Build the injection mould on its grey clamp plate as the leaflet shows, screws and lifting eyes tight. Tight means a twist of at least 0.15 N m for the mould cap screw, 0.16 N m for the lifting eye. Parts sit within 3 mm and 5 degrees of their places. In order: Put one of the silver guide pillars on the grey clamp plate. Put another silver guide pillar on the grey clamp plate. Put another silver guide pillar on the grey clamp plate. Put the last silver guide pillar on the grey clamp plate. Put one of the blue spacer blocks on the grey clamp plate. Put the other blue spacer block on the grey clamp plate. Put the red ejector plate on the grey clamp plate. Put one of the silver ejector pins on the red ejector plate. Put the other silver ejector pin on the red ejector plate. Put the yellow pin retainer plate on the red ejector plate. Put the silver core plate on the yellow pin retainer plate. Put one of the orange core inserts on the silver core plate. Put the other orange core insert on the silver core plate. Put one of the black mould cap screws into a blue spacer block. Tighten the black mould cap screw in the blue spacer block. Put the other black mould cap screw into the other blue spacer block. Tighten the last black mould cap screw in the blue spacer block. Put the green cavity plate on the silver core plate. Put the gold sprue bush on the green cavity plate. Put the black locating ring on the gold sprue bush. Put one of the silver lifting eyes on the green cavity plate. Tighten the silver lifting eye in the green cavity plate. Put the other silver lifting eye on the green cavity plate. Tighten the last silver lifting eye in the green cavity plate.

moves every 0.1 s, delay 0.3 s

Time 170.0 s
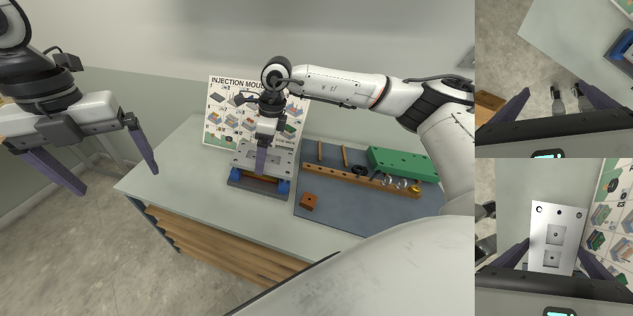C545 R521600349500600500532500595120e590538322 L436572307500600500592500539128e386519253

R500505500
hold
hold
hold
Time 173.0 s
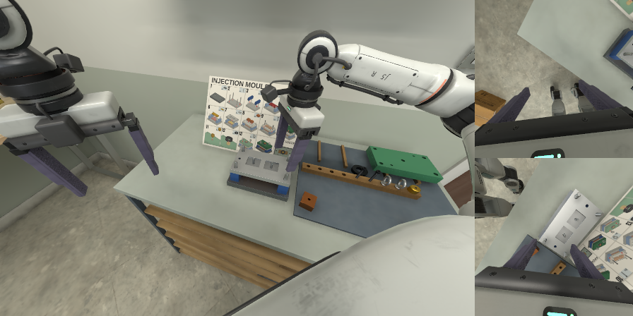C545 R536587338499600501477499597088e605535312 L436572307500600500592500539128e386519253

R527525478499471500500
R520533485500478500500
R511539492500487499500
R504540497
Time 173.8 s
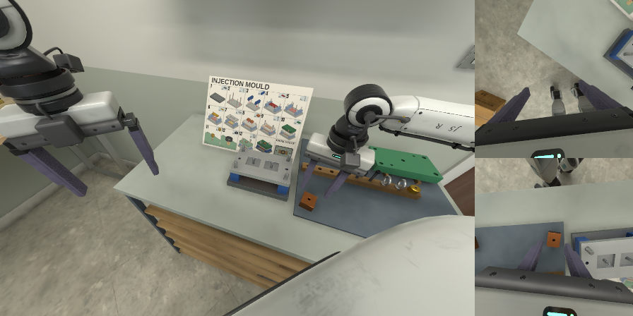C545 R557606321500600500416500554056e624540289 L436572307500600500592500539128e386519253

hold
hold
hold
hold
hold
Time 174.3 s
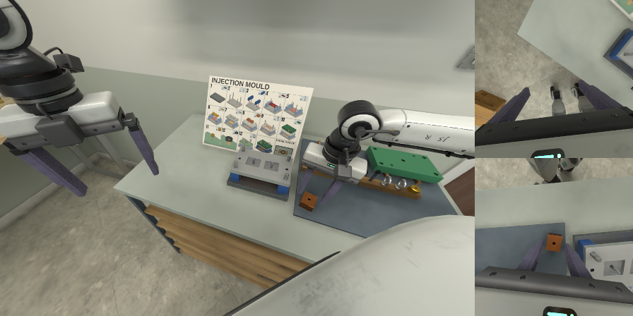C545 R557611321500600500416500554056e624540289 L436572307500600500592500539128e386519253

R500504501
R500509501
R500515500
R500518500
R500515500
R500509500
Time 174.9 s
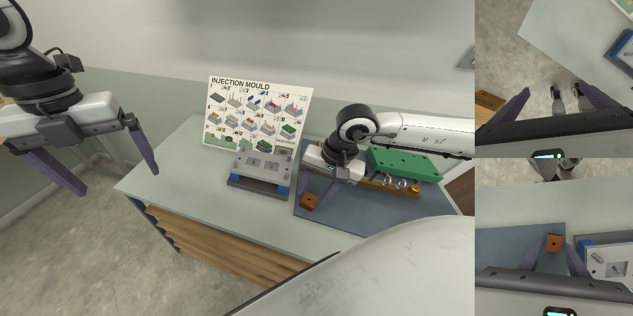C545 R557614321500600500416500555056e624541289 L436572307500600500592500539128e386519253

R500504500500500501500
R500501500
hold
R500500500500500500460
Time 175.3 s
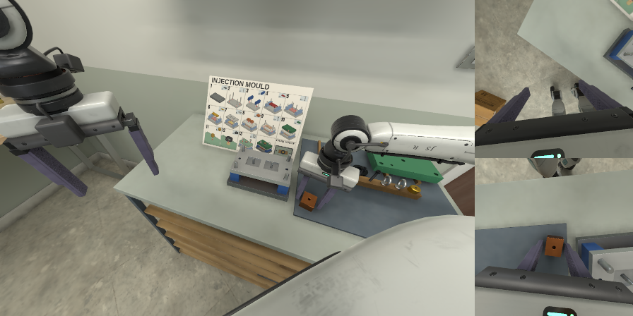C545 R557619321500600500416500554056e624541290 L436572307500600500592500539128e386519253

R500500500500500500460
R500500500500500500460
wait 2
R500500500500500500460
hold
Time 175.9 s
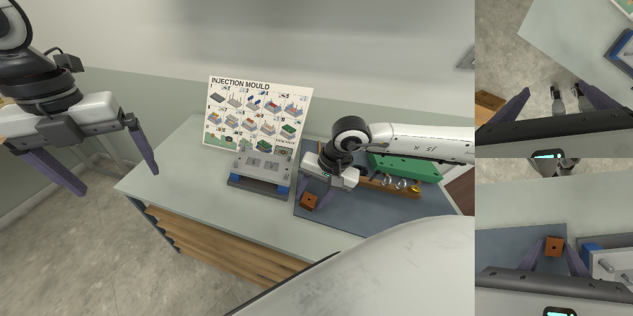C545 R557620321500600500416500555056e624541289 L436572307500600500592500539128e386519253

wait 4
R500494500
R499486500500501500500
R494474504500504500500
R489464507500508500500
R486457510500512500500
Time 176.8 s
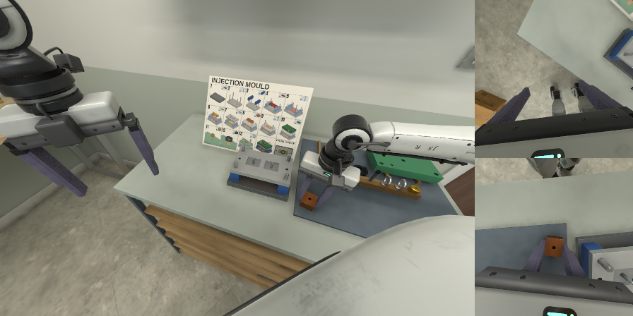C545 R557618321500600500416500555041e624541289 L436572307500600500592500539128e386519253

R484455511500514500500
R485459510500513500500e486492521 Le500501500
R487467509500511500500e487490517
R488479509500510500500
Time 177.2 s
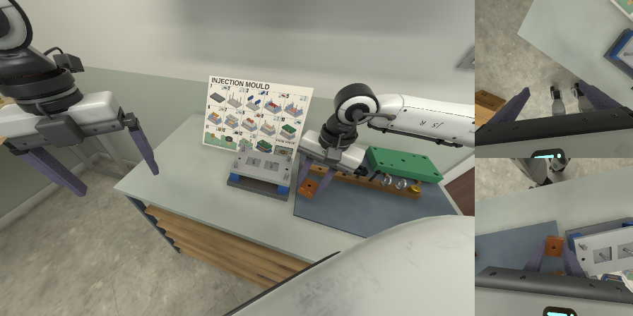C545 R552602325500600500425500566041e622540293 L436572307500600500592500539128e386519253

R487490509500511500500
R480496514500518500500
R471498521501525500500
R464500525501531500500
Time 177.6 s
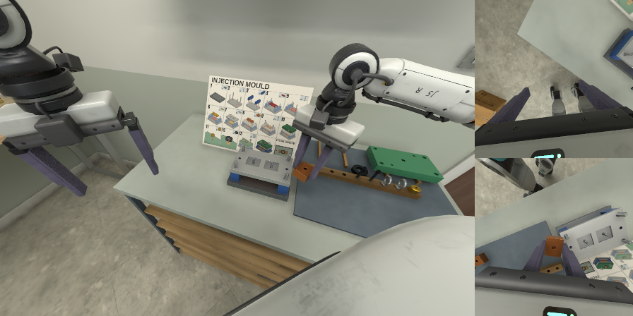C545 R546590329500600499438500578041e616537302 L436572307500600500592500539128e386519253

R460501527500534500500
R459502528500535500500
R461504527501534500500
R466504524502530501500
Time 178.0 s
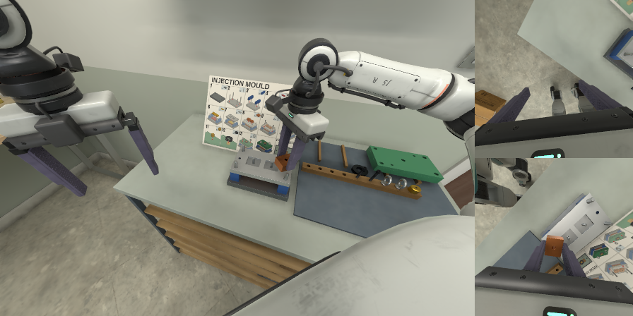C545 R533590338500600500474501597041e605536313 L436572307500600500592500539128e386519253

R472503519501524501500e473497512
R483505512501515501500e483499507
R492506506501507500500e492499503
R498504502500503500500e500501500
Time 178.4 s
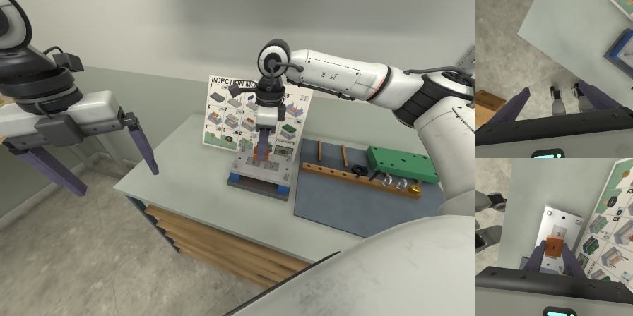C545 R517592349500600500521500598041e588536323 L436572307500600500592500539128e386519253

hold
hold
hold
hold
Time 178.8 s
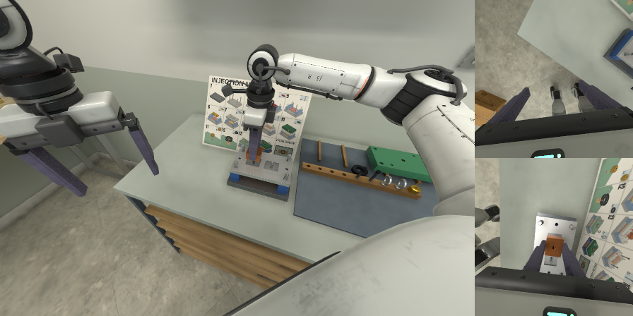C545 R513594352500600500532500595041e583535325 L436572307500600500592500539128e386519253

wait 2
R500502500501500500500
R500505500
R500506500
R500506500
R500510500
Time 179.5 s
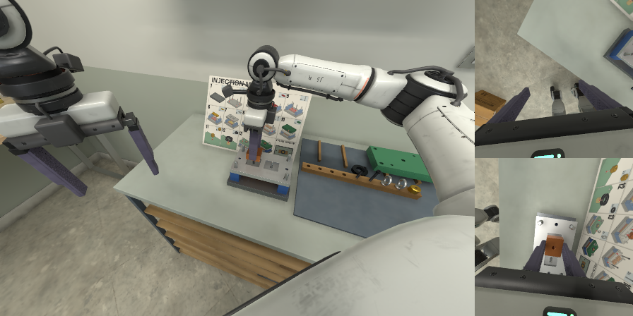C545 R513595352500600501532499595041e583536325 L436572307500600500592500539128e386519253

R500513500
R500512500
R500509500
R500509500
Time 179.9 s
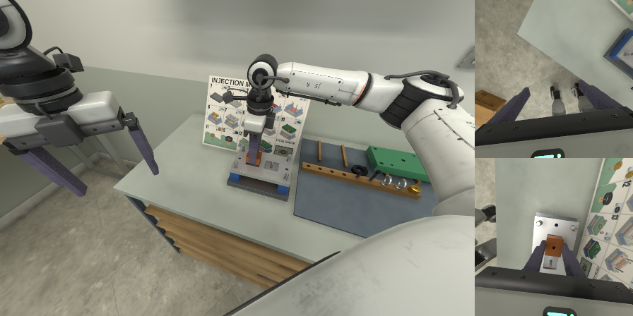C545 R513599352500600501532499595041e583537325 L436572307500600500592500539128e386519253

R500510500
R500510500
hold
hold
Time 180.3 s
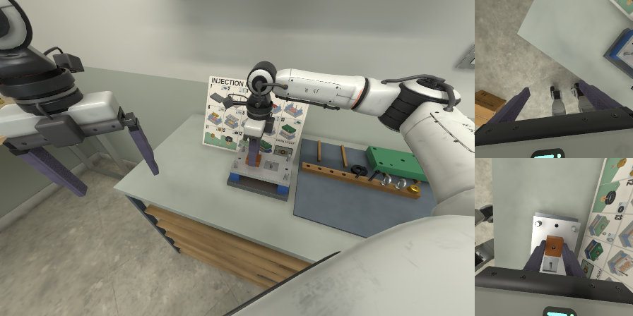C545 R513602353500600501532499595041e583539326 L436572307500600500592500539128e386519253

R500510500
R500511500
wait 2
R500507500
R500504500
R500500500
R500497500
hold
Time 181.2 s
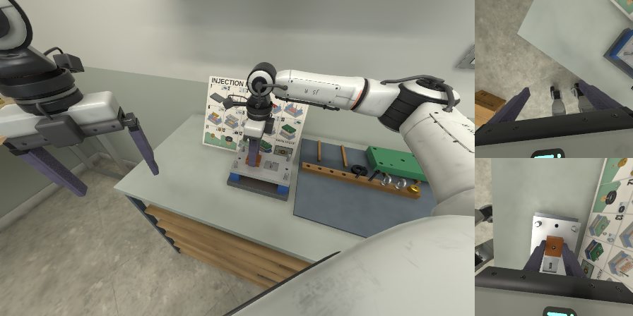C545 R513602353500600501532499595041e583539326 L436572307500600500592500539128e386519253

hold
hold
R500498500500500500513
hold
hold
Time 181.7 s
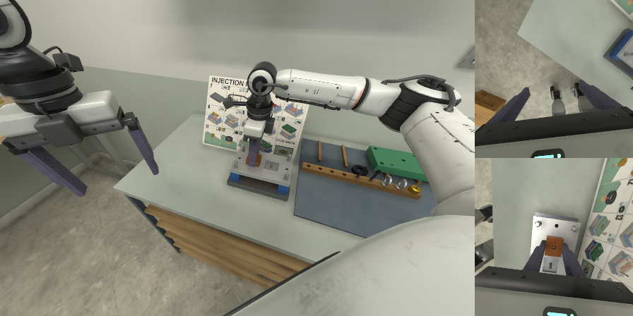C545 R513602352500600501532499595041e584539325 L436572307500600500592500539128e386519253

hold
hold
hold
hold
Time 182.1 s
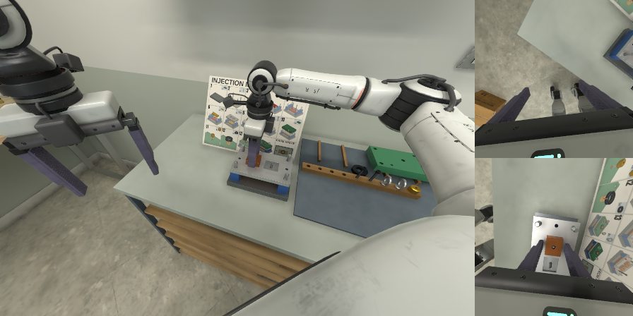C545 R513602352500600501532499595054e584539325 L436572307500600500592500539128e386519253

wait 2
R500501499
hold
R501500500
hold
R500499500
R500495500
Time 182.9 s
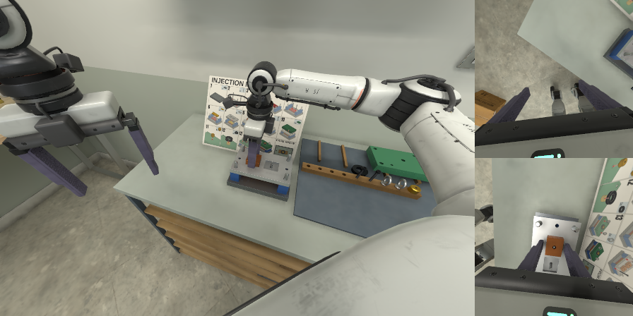C545 R513602352500600501532499595054e584539325 L436572307500600500592500539128e386519253

R500491500
R500489500499500500500
R499490500
R499494500
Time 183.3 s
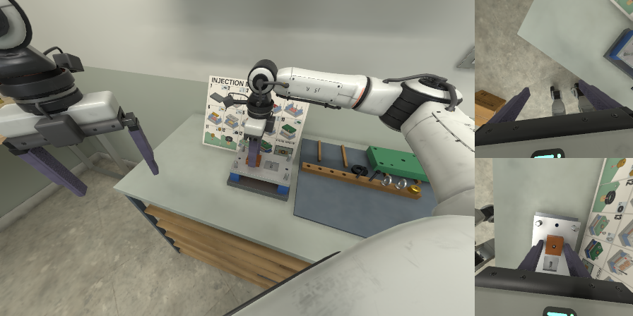C545 R513601352500600501532499595054e584539325 L436572307500600500592500539128e386519253

hold
hold
R500500500500500500460
R500500500500500500460
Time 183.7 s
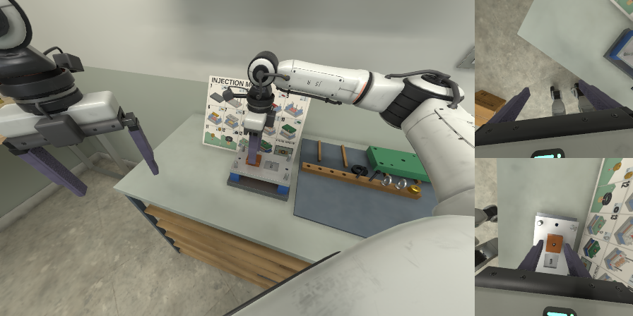C545 R513597352500600500532500595054e583537325 L436572307500600500592500539128e386519253

R500500500500500500460
hold
R500500500500500500460
R500500500500500500475
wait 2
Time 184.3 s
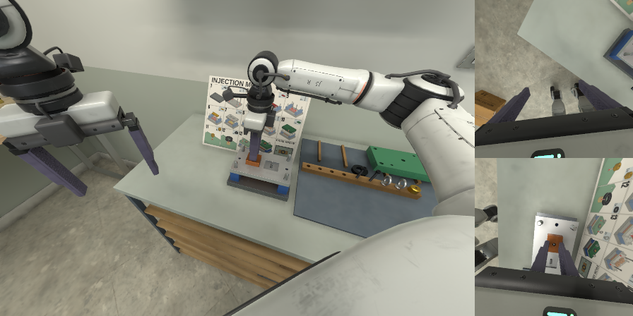C545 R513597352500600500532500595015e583537325 L436572307500600500592500539128e386519253

R500501500
R500504500
R500508500
R500511500
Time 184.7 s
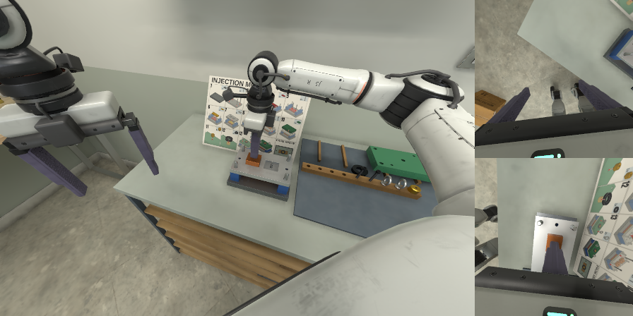C545 R513597352500600500532500595000e583537325 L436572307500600500592500539128e386519253

R500511500
R500515500
R501518500
R501518500
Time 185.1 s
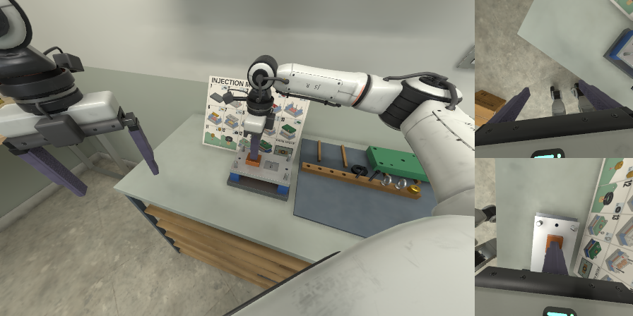C545 R513599353500600501532500595000e583538326 L436572307500600500592500539128e386519253

hold
hold
R500511500
R501504500
R504492499
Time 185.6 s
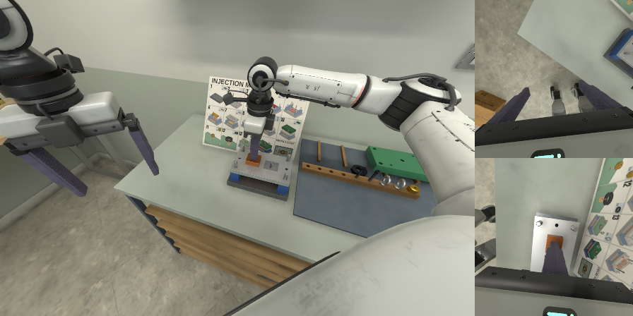C545 R513599353500600501532499595000e583539326 L436572307500600501592500539128e386519254

R509481497500500500540
R520481492500500500540
R532490489500500500540
R542496486500500500540e539496479
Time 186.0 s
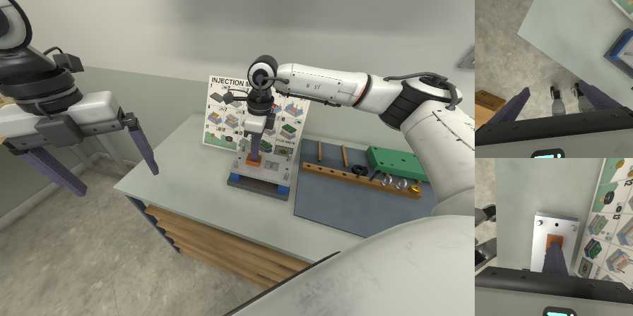C545 R514598352500600500532500595000e584538325 L436572307500600500592500539128e386519253

R548499484500500500529
R550501483
R550502482
R550504481
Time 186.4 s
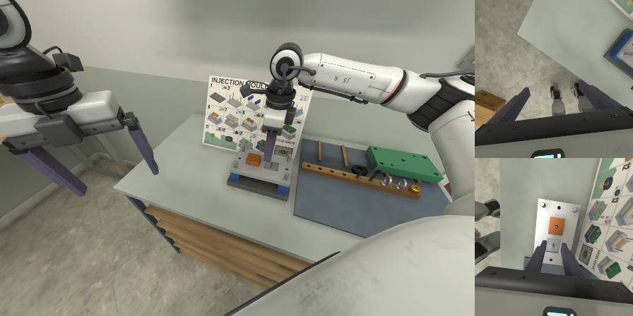C545 R524593348500600500532500595038e596536319 L436572307500600500592500539128e386519253

R549507481
R548509480
R547510479
R547510478499501499500
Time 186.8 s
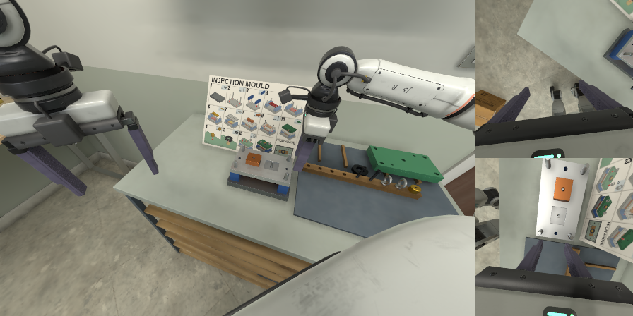C545 R549593339500600501532499595056e615537303 L436571307500600500592500539128e386519253

R547510477
R546511476
R546511475
R546510475e507504444 Le500499500
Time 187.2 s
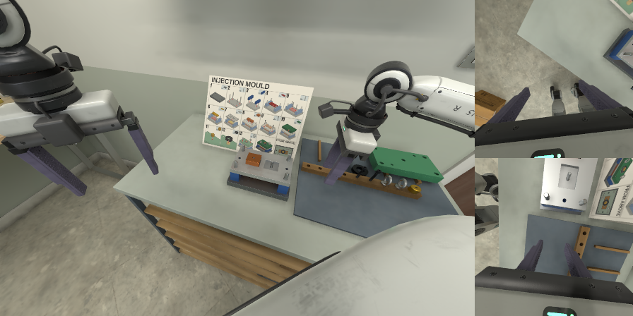C545 R570598330500600501532500595056e628539282 L436572307500600500592500539128e386519253

R545510474e503504446
R544511474e499503446
R544511472e495502450
R544510472500501500500e491501454
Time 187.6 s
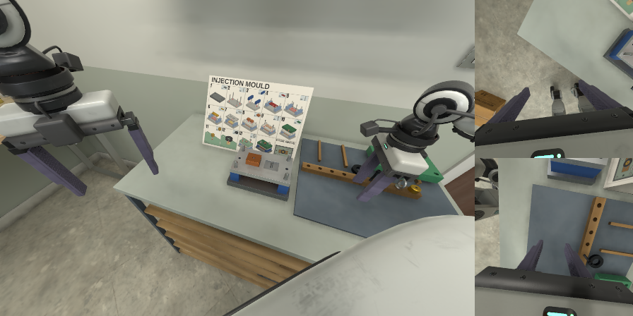C545 R588602320500600500533500595056e633540257 L436572307500600500592500539128e386519253

R543510472e489502458
R539509473e489500465
R534508476e489500470
R525505482e492501482
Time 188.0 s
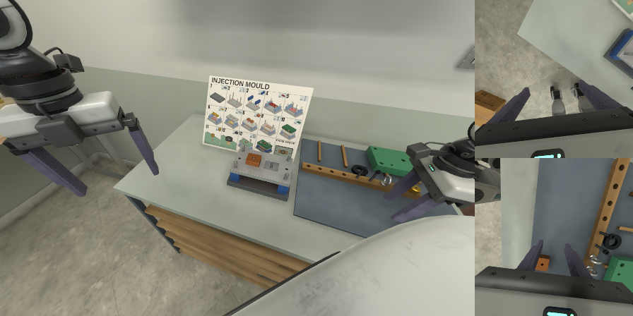C545 R610607306499600500533500594056e631542234 L436572307500600500592500539128e386519253

R515504489e495499489
R507502495e498499495
hold
hold
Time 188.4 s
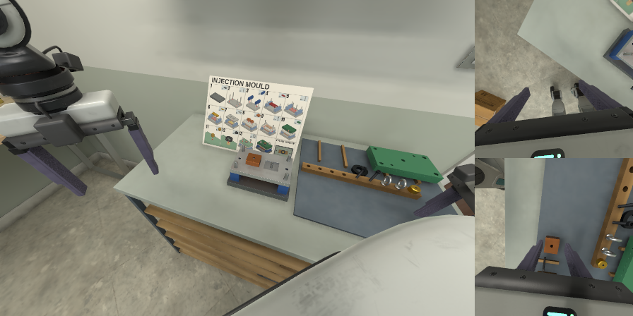C545 R625611296499600501533500594056e626542220 L436572307500600500592500539128e386519253

hold
hold
hold
hold
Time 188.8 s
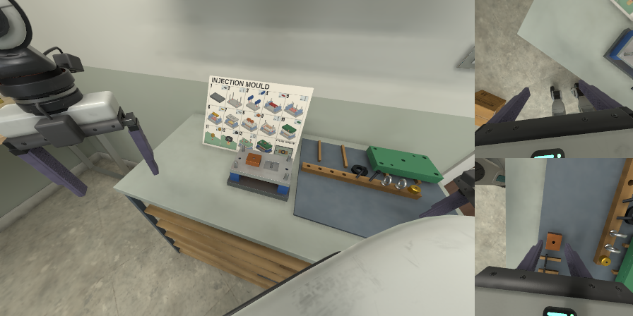C545 R627611295500600500533500594056e626542219 L436572307500600500592500539128e386519253

hold
hold
R500500501
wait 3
R499504500
R499509500500501500500
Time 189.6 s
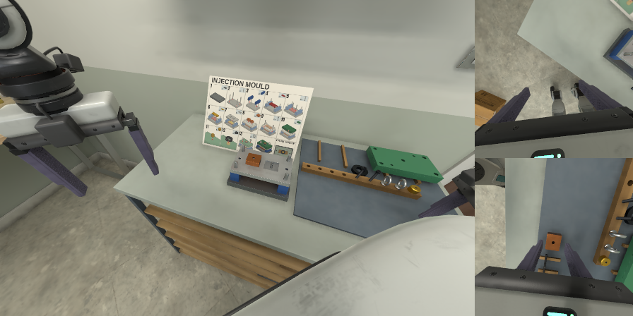C545 R626611295500600500533500594056e626542220 L436572307500600500592500539128e386519253

R499515500
R499518500
R499515500e500507501
R500509500
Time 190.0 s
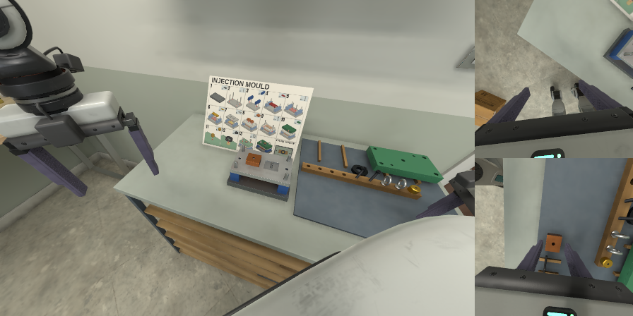C545 R626614295500600500534500594056e626542220 L436572307500600500592500539128e386519253

R500504499
hold
R500500500
R500500501500500499460
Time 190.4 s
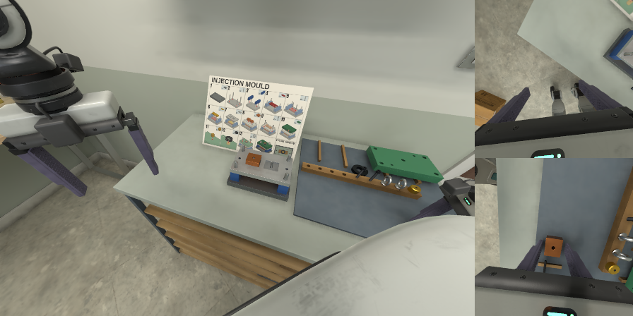C545 R626619295500600500534500594056e626544220 L436572307500600500592500539128e386519253

R500500500500500500460
R500500500500500500460
R501500500500501500460
R500500501500500500490
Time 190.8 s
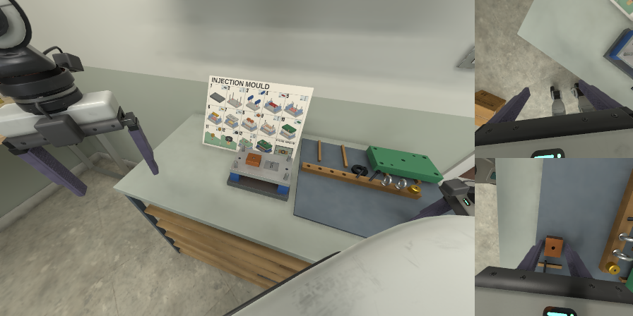C545 R626619295500600500534500594056e626544220 L436572307500600500592500539128e386519253

R500500501500500500490
R500500500500500500490
hold
hold
